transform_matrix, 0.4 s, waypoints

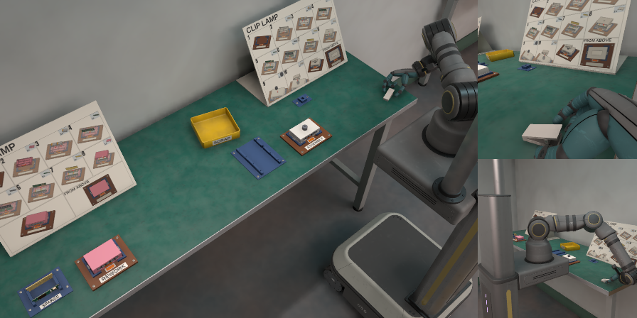R 392 -182 14, -22 75 -63, 96 28 0, 22, tips 13 15 104, 13 63 105, 5 36 63. Base. Camera -326 1093 1252, 51 -39 -77, -62 -78 -1
matrix: -0.180 0.959 -0.219 0.392 0.599 0.284 0.748 -0.182 0.780 0.003 -0.626 0.014; gripper: 0.022; thumb: 0.013 0.015 0.104; index: 0.013 0.063 0.105; middle: 0.005 0.036 0.063
base: 0.000 0.000 0.000

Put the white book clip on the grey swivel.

matrix: -0.180 0.959 -0.219 0.392 0.601 0.283 0.748 -0.181 0.779 0.003 -0.627 0.013; gripper: 0.016; thumb: 0.013 0.020 0.104; index: 0.013 0.059 0.105
